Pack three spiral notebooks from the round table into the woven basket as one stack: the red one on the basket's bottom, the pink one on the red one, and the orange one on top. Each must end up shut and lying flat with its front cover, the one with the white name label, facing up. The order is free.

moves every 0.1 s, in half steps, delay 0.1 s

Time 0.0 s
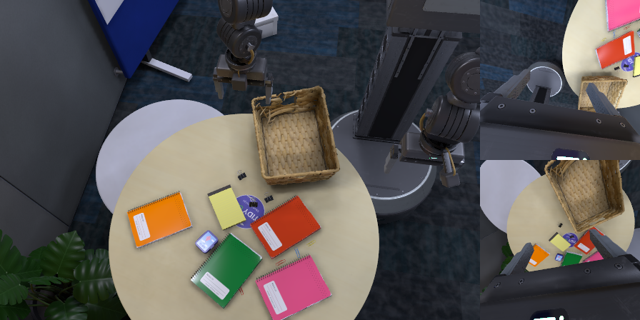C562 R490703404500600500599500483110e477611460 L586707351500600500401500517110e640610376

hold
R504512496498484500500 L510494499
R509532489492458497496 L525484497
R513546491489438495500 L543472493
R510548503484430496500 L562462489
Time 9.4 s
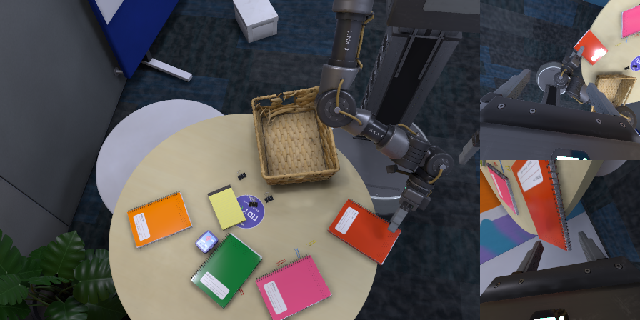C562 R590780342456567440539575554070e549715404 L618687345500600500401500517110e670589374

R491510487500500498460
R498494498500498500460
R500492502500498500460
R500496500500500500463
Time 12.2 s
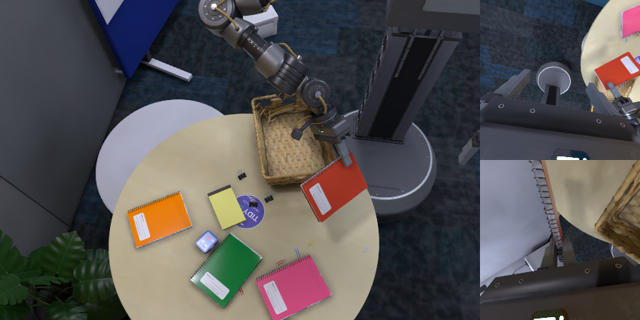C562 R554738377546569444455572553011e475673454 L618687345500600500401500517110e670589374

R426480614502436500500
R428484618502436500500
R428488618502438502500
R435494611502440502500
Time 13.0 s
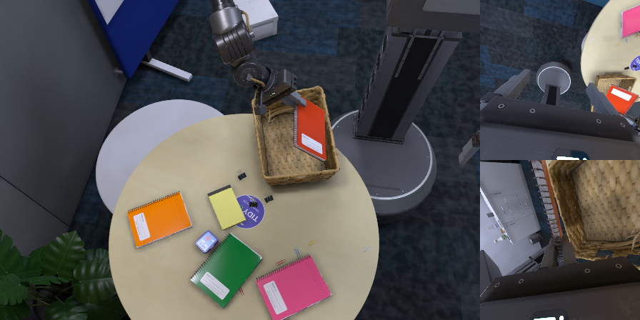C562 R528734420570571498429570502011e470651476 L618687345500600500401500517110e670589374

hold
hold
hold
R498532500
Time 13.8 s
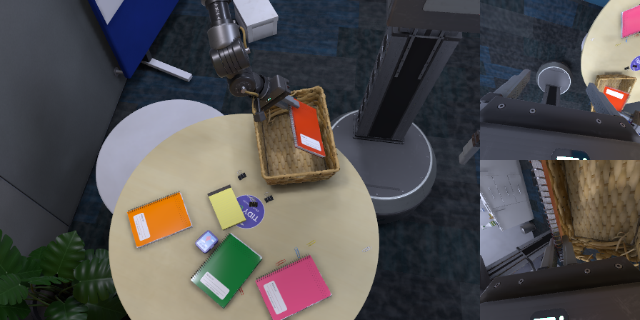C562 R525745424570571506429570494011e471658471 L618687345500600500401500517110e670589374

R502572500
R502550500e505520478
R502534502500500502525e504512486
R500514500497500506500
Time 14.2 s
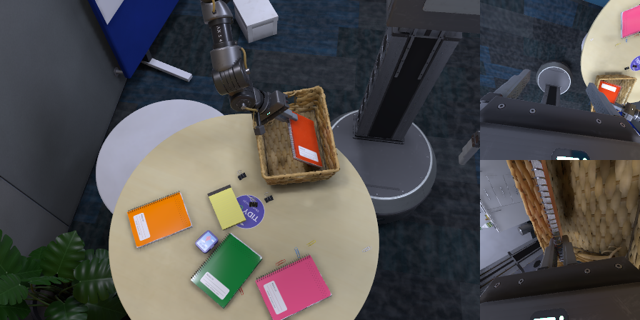C562 R526760424570571506429570494011e472666465 L618687345500600500401500517110e670589374

R502504500499500510540
R502500498498500514539
R504502500498500514540
R504506500498500514535
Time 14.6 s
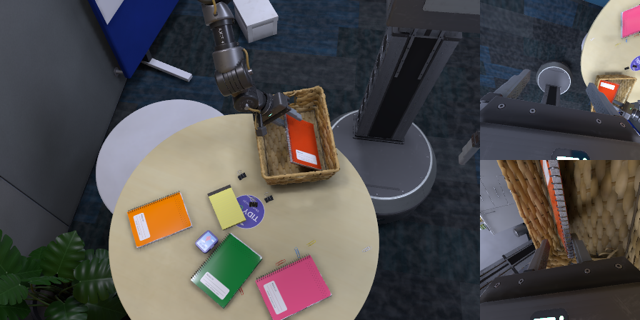C562 R526762424565575506425566493050e472666465 L618687345500600500401500517110e670589374

R504510500498500514540
R508512501498500514531
R508514501499500512500
R504520502498500514500
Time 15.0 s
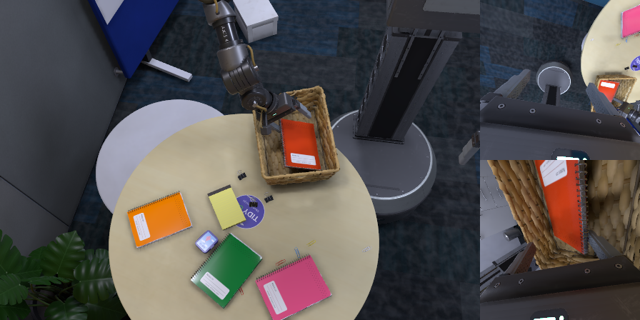C562 R527764424558581505419558493107e472666465 L618687345500600500401500517110e670589374

R496528502498500514500
R492532499498500514500
R490532499498500514500
R492524499498500520500
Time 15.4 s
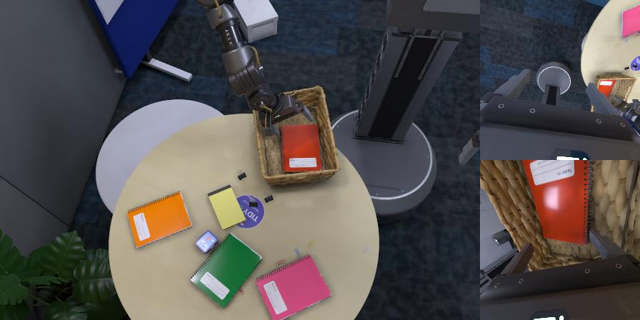C562 R526770424550587504414550492110e473668464 L618687345500600500401500517110e670589374

R494516499497500526500
R496512500497500528500
R494512499499500528500
R496508500500500518500
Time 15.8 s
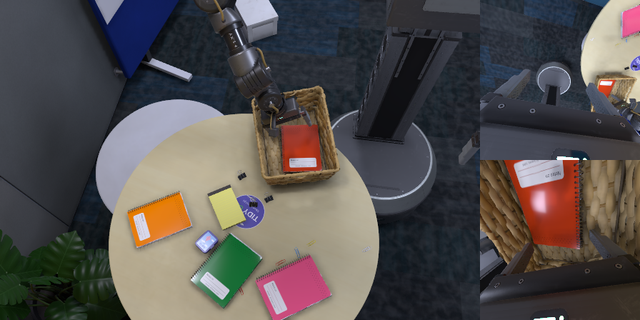C562 R525774424535594503407535491110e473670462 L618687345500600500401500517110e670589374

hold
hold
hold
hold
hold
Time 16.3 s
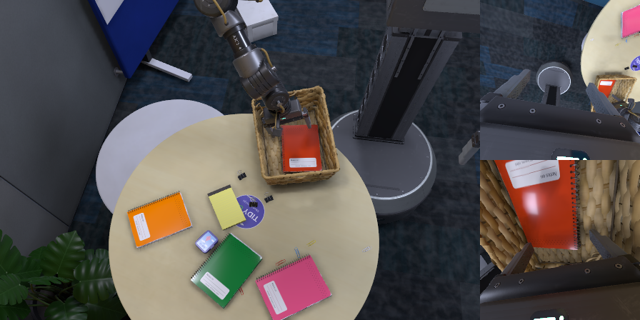C562 R524775424528596503404528492110e474672461 L618687345500600500401500517110e670589374

R492460499
R484422498
R484398498
R492398501500502500494
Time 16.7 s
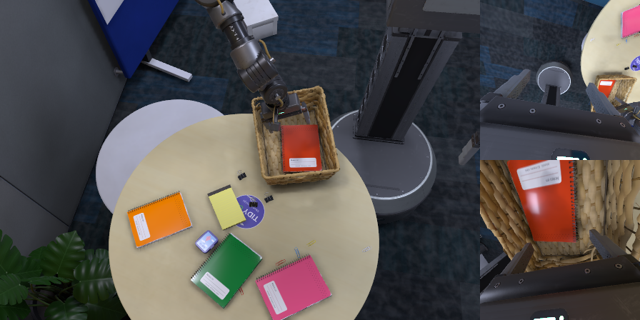C562 R522765424528596502404528491110e472667463 L618687345500600500401500517110e670589374

R499400494502508500500
R506412481504520500478
R520442448508540501500
R532476415510560499484
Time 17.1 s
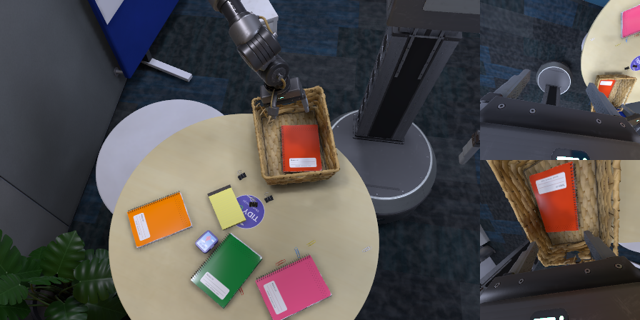C562 R522746421527596501404527501087e471658467 L618687345500600500401500517110e670589374

R541502392512570497500e515540409
R544514380512572497487
R547522377512572497500
R550526379510572497489
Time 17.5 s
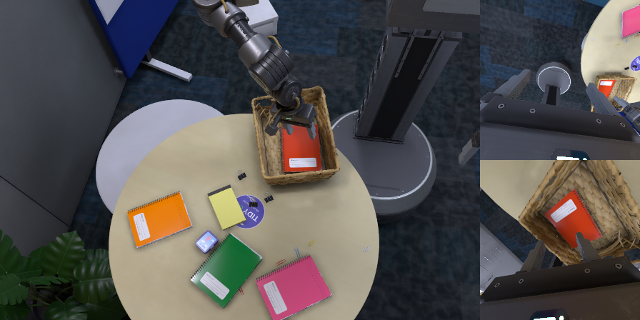C562 R530746399528596496416527548060e473665451 L618687345500600500401500517110e670589374

R550526381510572497500
R552526381510572497488
R554528383510572497500
R553528389508572497489
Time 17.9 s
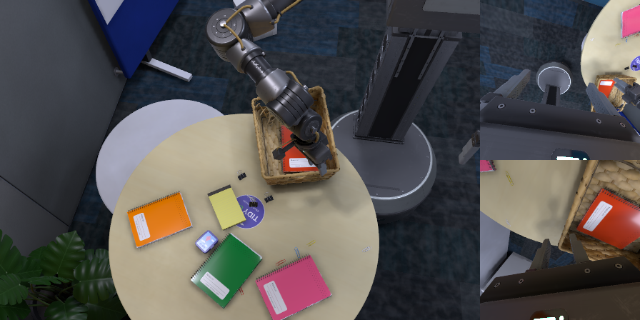C562 R541752375527596490452523585037e483674430 L618687345500600500401500517110e670589374

R555526396508572497500
R556524400510572497488
R557522406510572497500
R557522410508572497495
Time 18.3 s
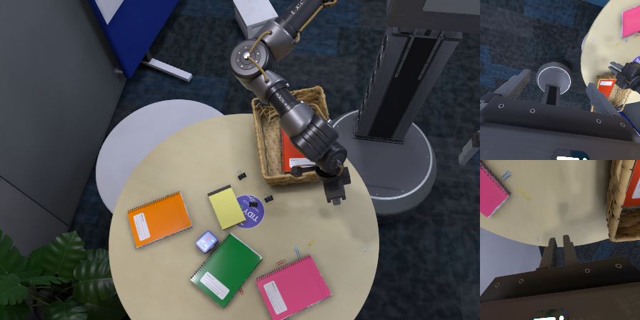C562 R553758351522596484506515599014e501683408 L618687345500600500401500517110e670589374

R556524416508572497500e582514435
R555524422510572497500
R557524428510574497500
R556526436510572497500
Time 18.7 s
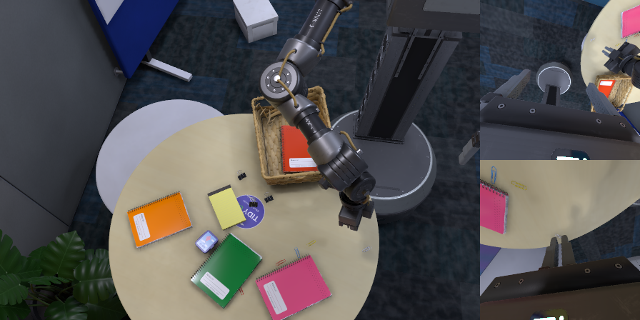C562 R563762336516597482548508587008e514685398 L618687345500600500401500517110e670589374

R551530444508568497500
R544532453506562497500
R530534465504552496500
R519532476502540498500
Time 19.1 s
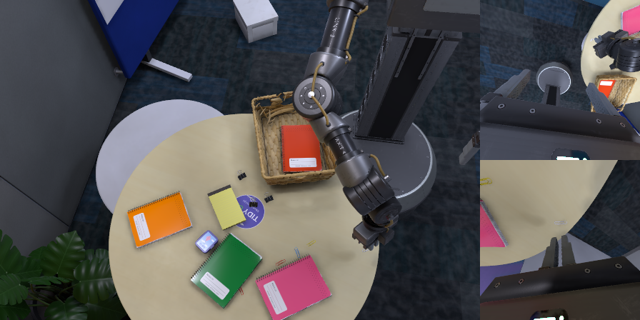C562 R573768325511598482582501557008e533688389 L618687345500600500401500517110e670589374

R510522487502524500500
hold
hold
R498500502
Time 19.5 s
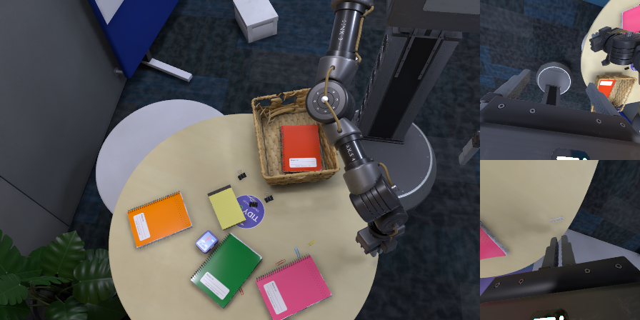C562 R575772323509598482590500544008e541689387 L618687345500600500401500517110e670589374

hold
hold
R500534500500512500500
R498562500500522500500
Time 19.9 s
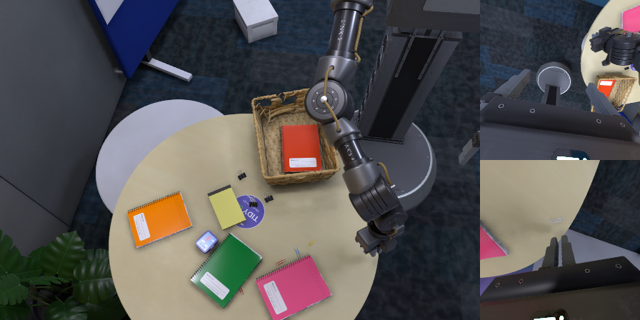C562 R575772323508598482590500544008e540689387 L618687345500600500401500517110e670589374

R500560500500518500500
R498532500498504500500
R497512512500490500500
R493504523500480500500
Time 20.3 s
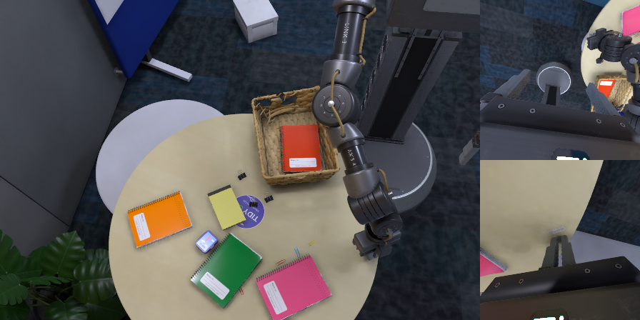C562 R575782323507598481593500536008e545694388 L618687345500600500401500517110e670589374

R493502529500474500500
R491502527502470500500
R491502523502468500500
R491502523502466500500
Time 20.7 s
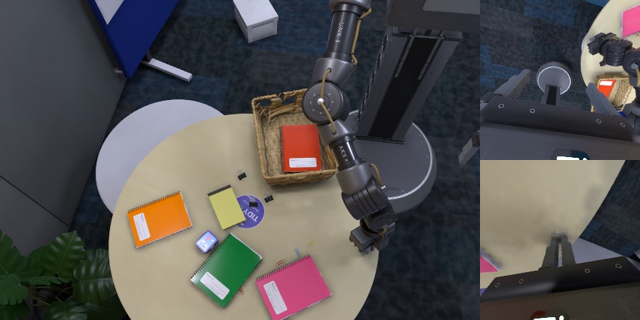C562 R573782328510598483585500553008e539695391 L618687345500600500401500517110e670589374

R489502523502466500500
R487502523502466500500
R483502522502466502500
R483502522502466502500
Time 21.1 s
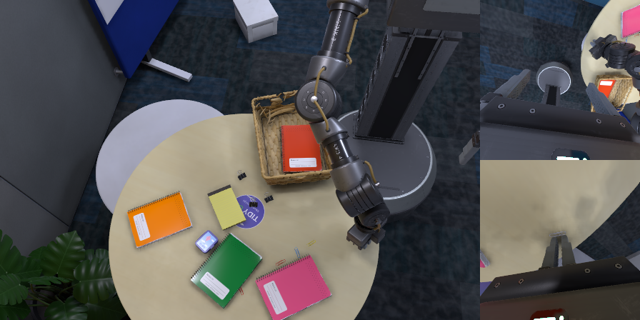C562 R571782332514598487570500571008e535694392 L618687345500600500401500517110e670589374

R479502522502466502500
R477502522502466500500
R471502521502466500500
R467502520502466502500
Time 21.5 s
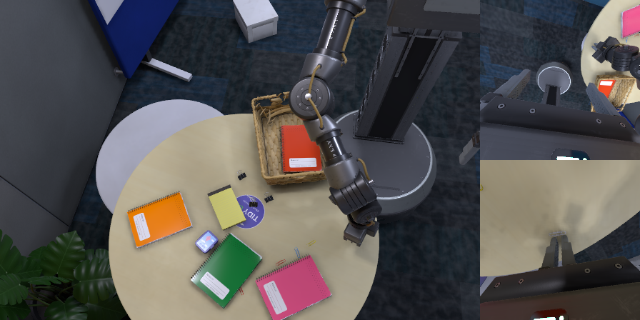C562 R568782336516598491551500586008e531693393 L618687345500600500401500517110e670589374

R465502520502466504500
R463502520500468502500
R462502516500470502500
R462502514502472502500e482484500
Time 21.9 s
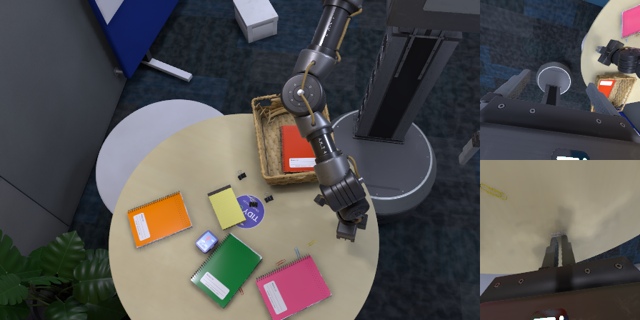C562 R561782340516599495529500596008e526691394 L618687345500600500401500517110e670589374

R460502511502476502500e482482500
R461502509500480502500
R459502507500484504500
R455502507502486504500
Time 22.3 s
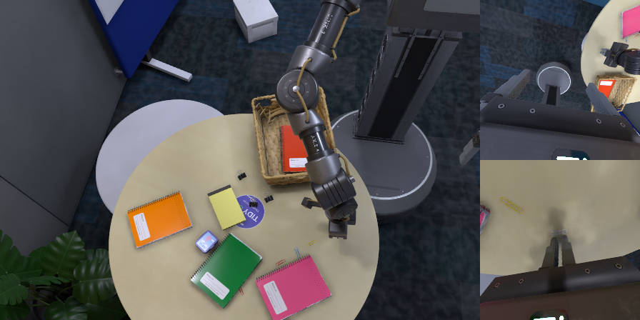C562 R553782343515599498513500599008e522688395 L619687345500600500401500517110e670589374

R457502503502488504500
R457502503500490502500
R457502503500492502500
R457502503500494502500
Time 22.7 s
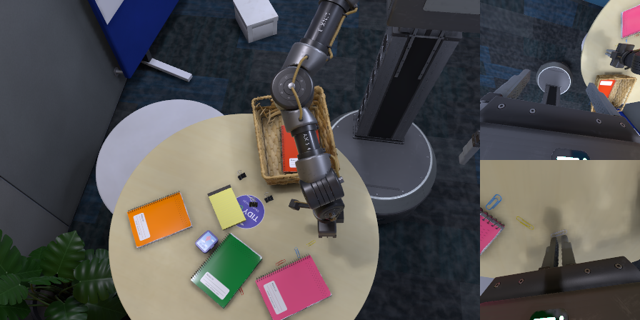C562 R545782344514599499505500600008e519686395 L618687345500600500401500517110e670589374

R458502501500496504500
R458502501
R464500500500498502500
R468500500
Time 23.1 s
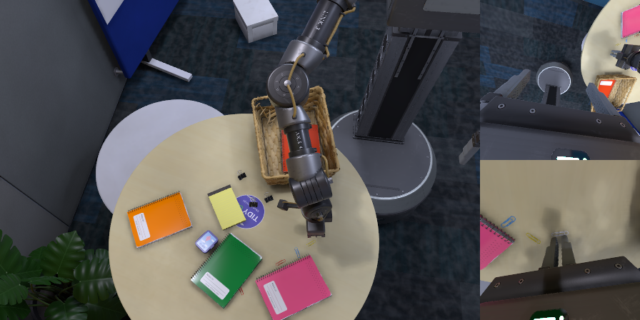C562 R537782344512599500502500600008e516685396 L618687345500600500401500517110e670589374

R472500499500500502500
R480496498500502502532
R494476499
R508452499
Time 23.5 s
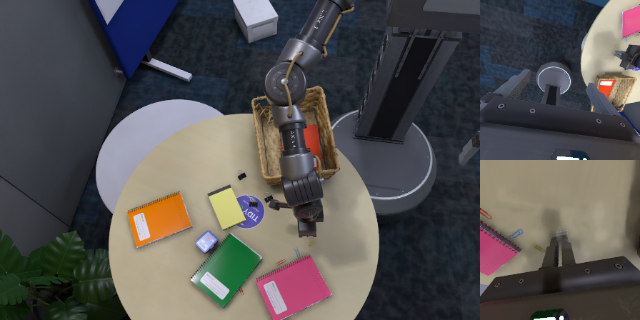C562 R532782344511599500502500600008e515684397 L618687345500600500401500517110e670589374

R512430499
R512426499
R506446499
hold
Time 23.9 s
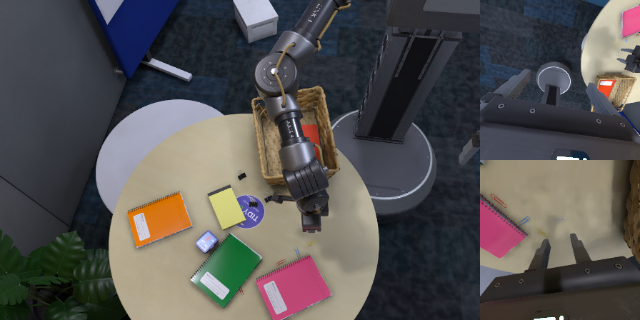C562 R534768344511599499502501600040e510678398 L618687345500600500401500517110e670589374

hold
R502502500
hold
R497498492500512496514
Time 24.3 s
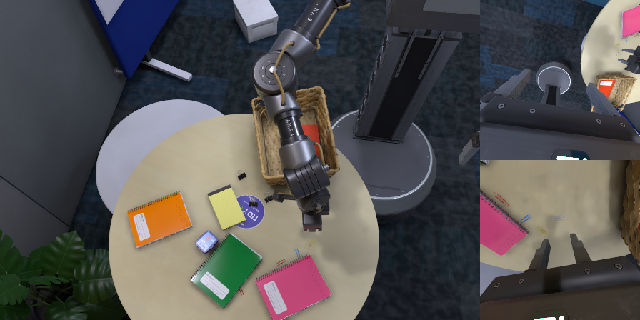C562 R534768344511599500502500600040e509677398 L618687345500600500401500517110e670589374

R487498472499534490500
R481496457496554483525
R479494455494562479500
R477490457492564479511
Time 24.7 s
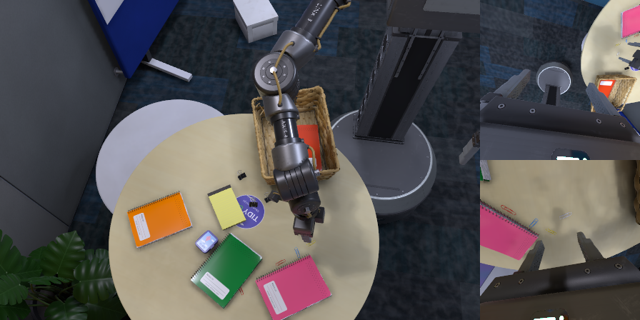C562 R531767338518598494528500596065e510678398 L618687345500600500401500517110e670589374

R477490455490564481500
R478490449486564482510
R477490441484564482500
R475490435482564484508
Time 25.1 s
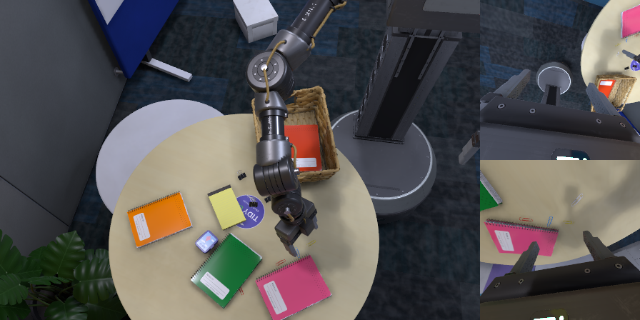C562 R526765328525594477568500573086e507681402 L618687345500600500401500517110e670589374

R478494431482564486500
R480500431481562490500
R482506433481558492500
R484514444482552496500
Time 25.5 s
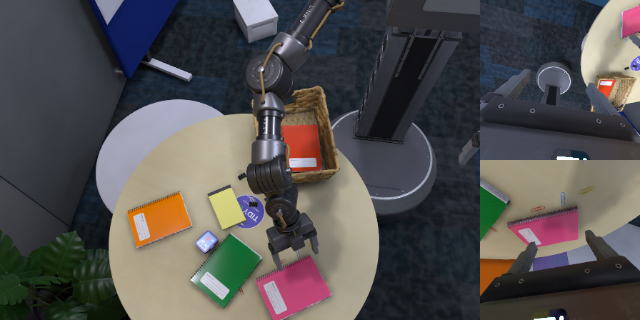C562 R521765313517587453595499533094e507688405 L618687345500600500401500517110e670589374

R487522454486546498500
R493522471490532499500
Re506508501
hold
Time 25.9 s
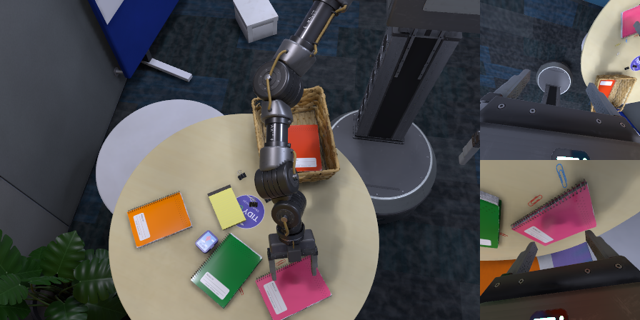C562 R519768307506583445600499509094e511692405 L618687345500600500401500517110e670589374

R502498500
hold
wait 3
R502500498
hold
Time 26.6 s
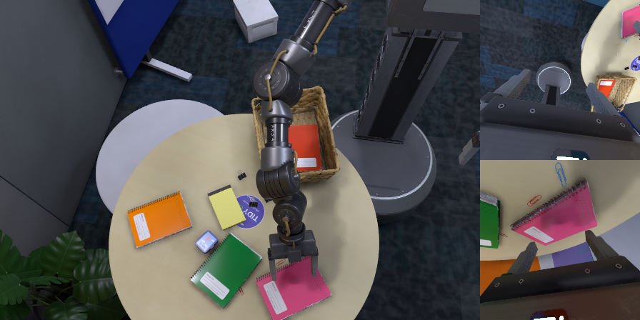C562 R519768306506583445600500510094e511692405 L618687345500600500401500517110e670589374

hold
hold
R504530500
R506558503
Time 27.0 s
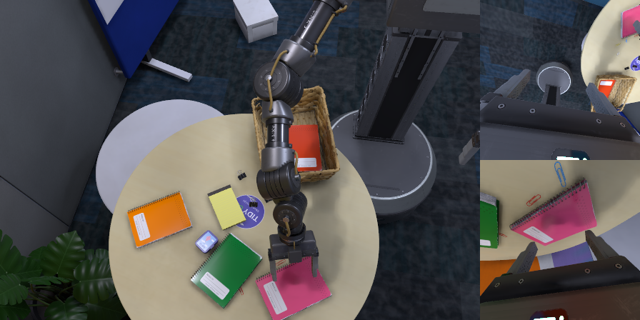C562 R519768306506583445600500510094e511692404 L618687345500600500401500517110e670589374

R506564503
R502544500
R500524500
hold
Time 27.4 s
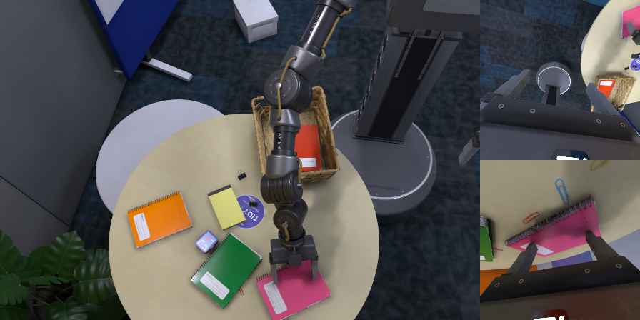C562 R520779306506583444600500510094e518696402 L618687345500600500401500517110e670589374

hold
hold
R519510496502506500500
R537510490502512500500
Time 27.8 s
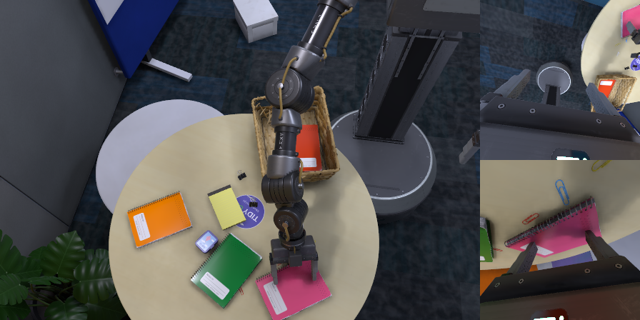C562 R520779306505583444600500510094e518696402 L618687345500600500401500517110e670589374

R558512485502518500500
R564510485502522500500
R570510488502524500500
R571510492500526500500
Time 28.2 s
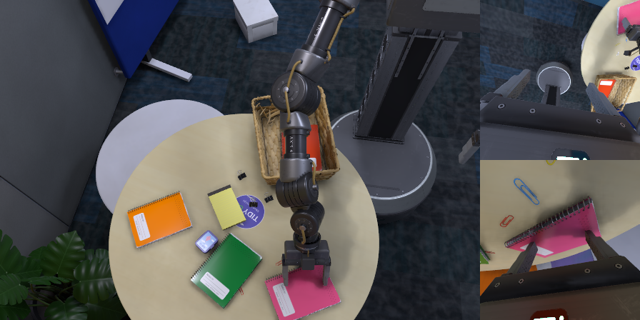C562 R529779303499583444600500498094e523699401 L618687345500600500401500517110e670589374

R573510498500528500500
R572510504502528498500e545518491
R573512511502528498500e547518493
R573512517502530500500e547520497
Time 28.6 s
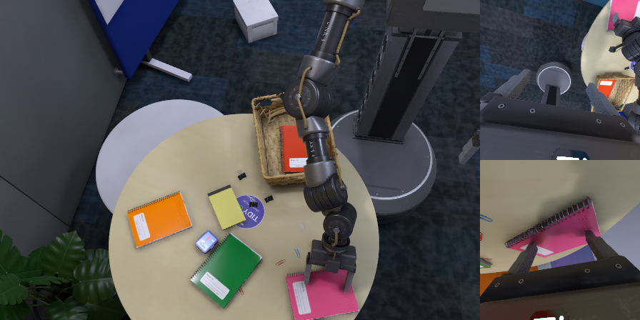C562 R543779302488582445598500479094e531703400 L618687346500600500401500517110e670589374

R572512525502532498500
R569512530502532498500
R565512534502532498500
R564512538502532498500
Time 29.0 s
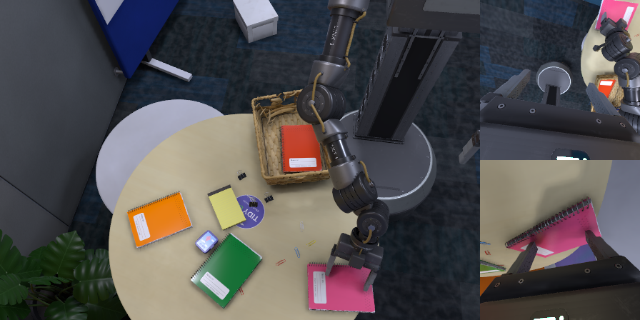C562 R556779306476582448591500458094e539707399 L618687345500600500401500517110e670589374

R556512539502530498500
R550512538502528498500
R540512533502524498500
R535508530502520498500
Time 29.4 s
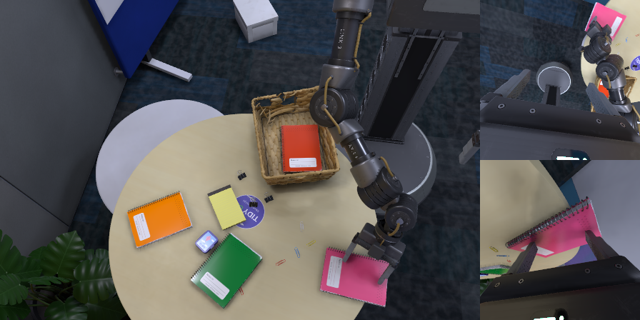C562 R567779313466582455580500440094e548711401 L618687345500600500401500517110e670589374

R520488518
R509466509498508496491
R510450501482522486500
R522454503463542473484
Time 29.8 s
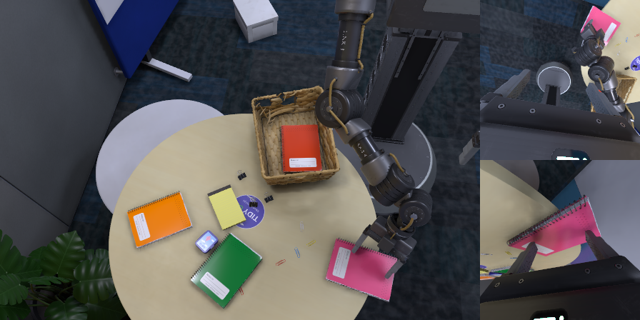C562 R572776317463583458574499433094e550713402 L618687345500600500401500517110e670589374

R535470510454554464500
R546488518450556460493
R549504526449554456500
R549510530449552452500
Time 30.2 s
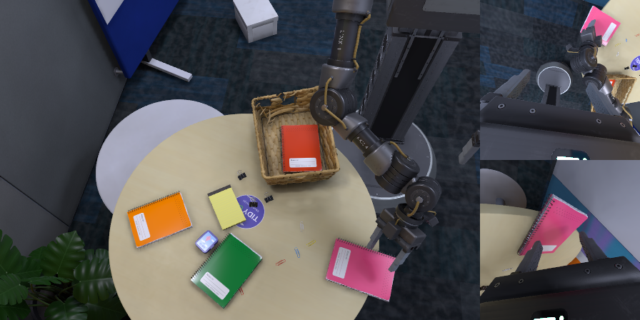C562 R578769318464577447544464418071e548716406 L618687345500600500401500517110e670589374

R543514529454546448500e493506511
R536518522457540451500
R519524506465532456500
R507528491472526463500e525528527
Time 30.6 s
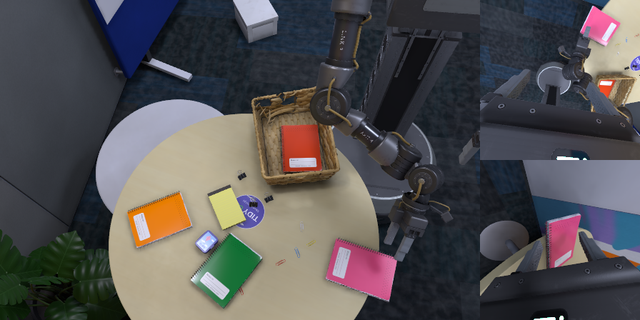C562 R587772324470568433498430429071e547718408 L618687345500600500401500517110e670589374

R499520490484516478500e522522521
R500508496493506493500e511510509
Re502500500
hold
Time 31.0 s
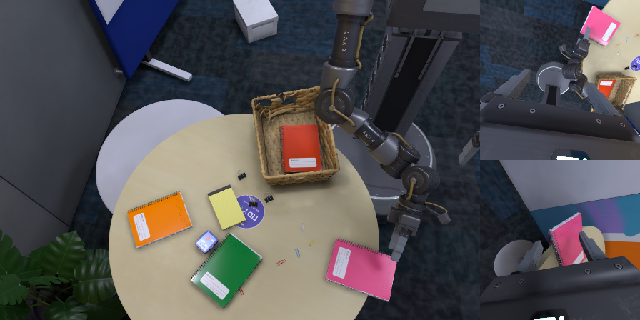C562 R588776322472564428477423440071e550722412 L618687345500600500401500517110e670589374

hold
R492520479
R485538460
R485542458e544508503
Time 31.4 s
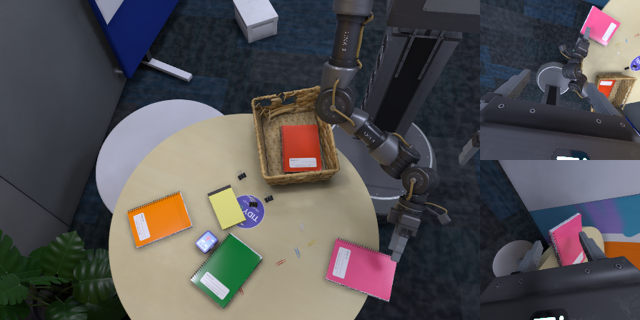C562 R588777321472564428477423441071e552722412 L618687345500600500401500517110e670589374

R487530470500500500460e536506502
R494512485500500500460
R496496496500500500460
R500492502500500500460
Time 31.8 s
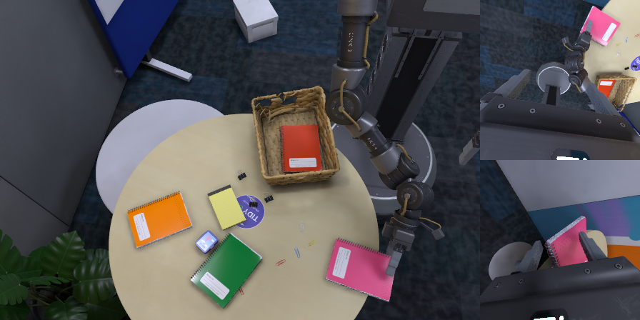C562 R585783314472564428477423441067e558723412 L618687345500600500401500517110e670589374

R500496502500500500460
R500500500500500500462
hold
hold
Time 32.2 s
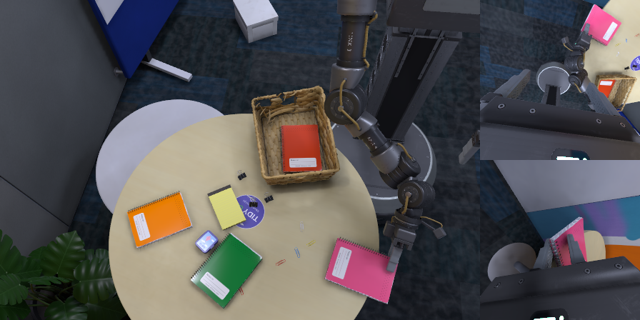C562 R585781314472562427478422442027e558722412 L618687345500600500401500517110e670589374

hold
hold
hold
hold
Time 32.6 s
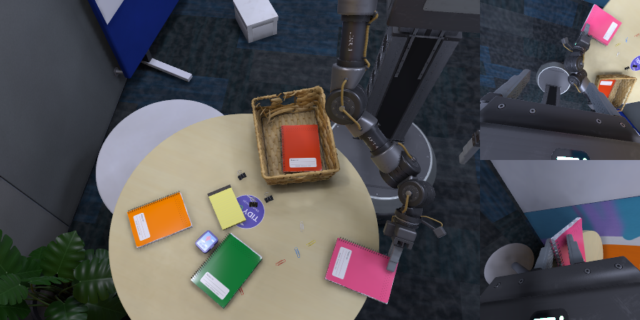C562 R585781314471560426479420443026e558722412 L618687345500600500401500517110e670589374

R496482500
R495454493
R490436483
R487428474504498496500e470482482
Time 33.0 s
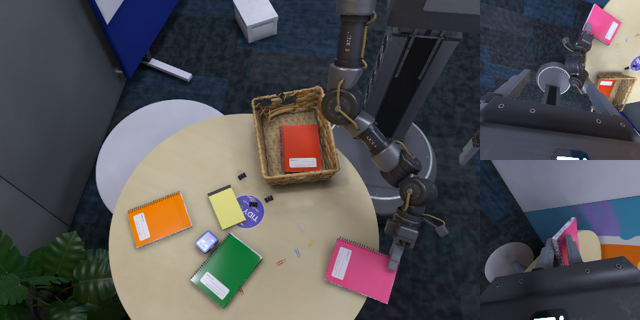C562 R585775313472562427478422442024e555722411 L618687345500600500401500517110e670589374

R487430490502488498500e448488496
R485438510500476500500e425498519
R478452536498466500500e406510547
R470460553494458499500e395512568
